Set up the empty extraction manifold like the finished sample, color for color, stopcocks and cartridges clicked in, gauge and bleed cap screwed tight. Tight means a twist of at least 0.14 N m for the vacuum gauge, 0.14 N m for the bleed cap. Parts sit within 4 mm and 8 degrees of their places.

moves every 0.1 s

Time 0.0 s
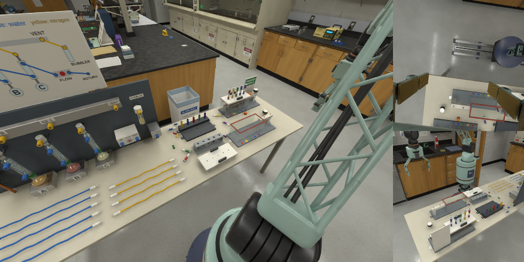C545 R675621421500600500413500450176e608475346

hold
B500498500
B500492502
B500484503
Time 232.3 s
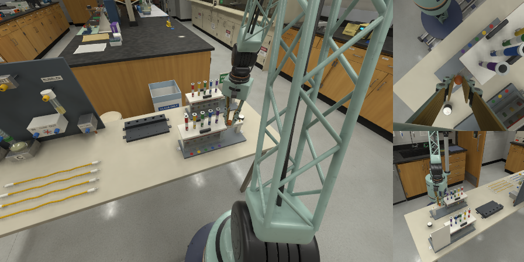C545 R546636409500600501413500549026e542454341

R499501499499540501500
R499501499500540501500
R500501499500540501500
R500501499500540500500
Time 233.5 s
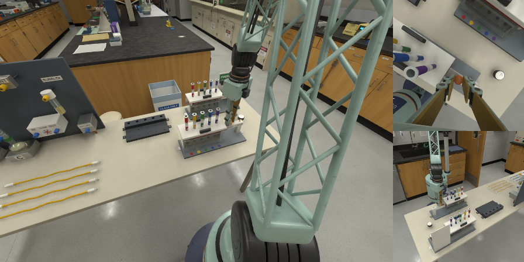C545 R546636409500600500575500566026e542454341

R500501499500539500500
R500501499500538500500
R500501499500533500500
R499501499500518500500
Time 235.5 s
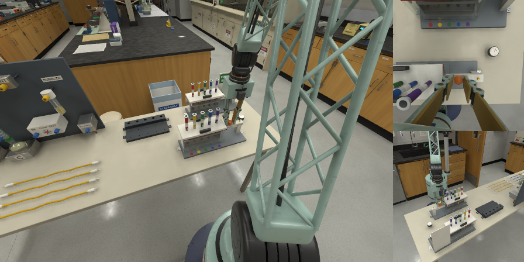C545 R546636409500600500598500520033e542454341

R499501499500471500500
R499501499500464500500
R500500500500461500500
R500500500500460500500
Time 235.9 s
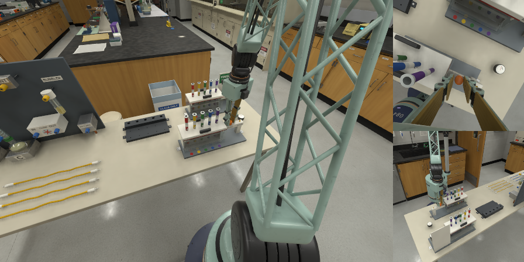C545 R546636409500600500575500566033e542455341

R500500500500460500500
R500500500500460500500
R500500500500460500500
R500500500500460500500
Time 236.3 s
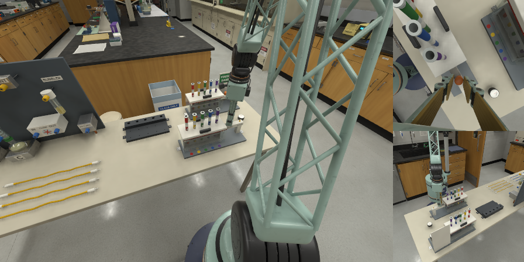C545 R546636409500600500523500597033e543455341

R500500500500460500500
R500500500500460500500
R500500500500460499500
R501500500500460499500
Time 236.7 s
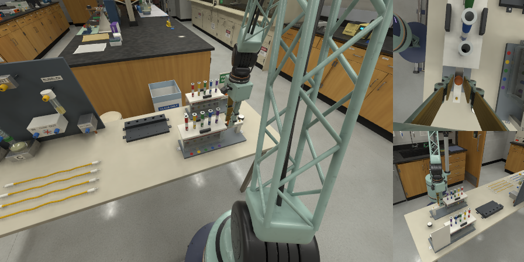C545 R546636409500600500470500595033e542455341

R500500500500460500500
R500500500500460500500
R500500500500461500500
R500500500500461500500
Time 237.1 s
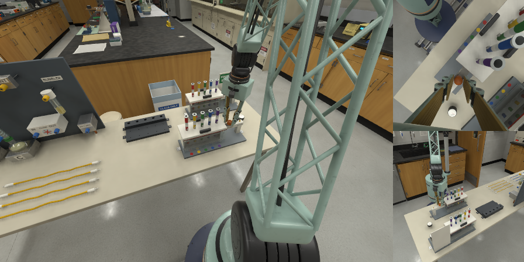C545 R546636409500600500416500554033e543454341

R500500500500460500500
R500500500500460500500
R500500500500460500500
R500500500500460500500
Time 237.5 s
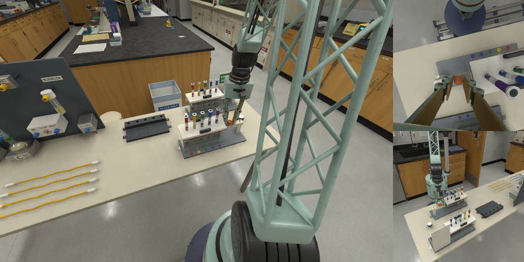C545 R546636409500600500400500495033e543455341

R500500500500460499500
R500500500500460499500
R500500500500460500500
R500500500500460500500
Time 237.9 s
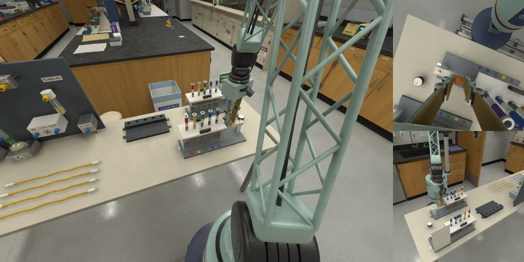C545 R546636409500600500422500438033e542455341

R500500500500460500500
R500500500500460500500
R500500500500460500500
R500500500500460500500
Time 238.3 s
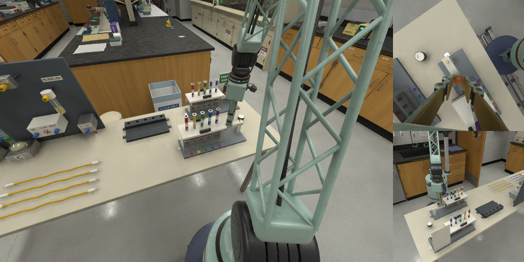C545 R546636409500600500473500404033e542455341

R500500500500461500500
R500500500500461500500
R500500500500460500500
R500500500500460500500
